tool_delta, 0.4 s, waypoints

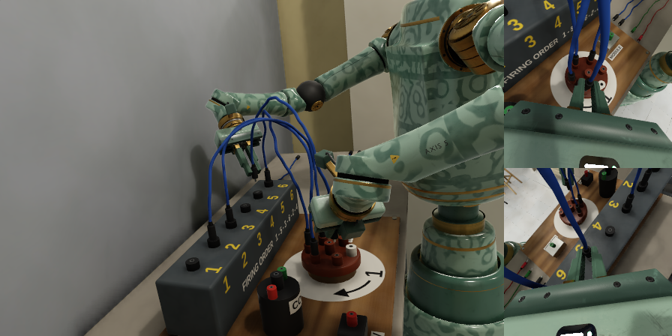R -36 273 903, 29 71 -64, -91 0 -41, 13. L 109 337 657, -10 71 70, 99 0 14, 14. Base. Camera 1266, -4 29 96, 99 14 0

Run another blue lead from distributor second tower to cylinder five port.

R501500503500501500487 L497502504500501500487 B500500500
